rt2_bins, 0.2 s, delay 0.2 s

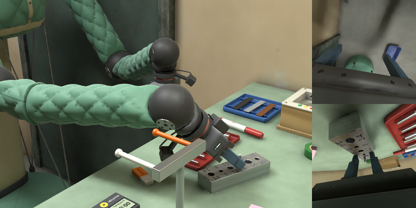R 1091 -200 867, 38 59 -71, -84 54 0, 30. L 727 74 769, 0 0 -100, 0 -100 0, 110. Camera 1438 -976 1355, -53 75 -39, 82 57 -1

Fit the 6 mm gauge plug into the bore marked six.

0 126 124 137 128 128 128 186 128 128 128 128 128 128 0
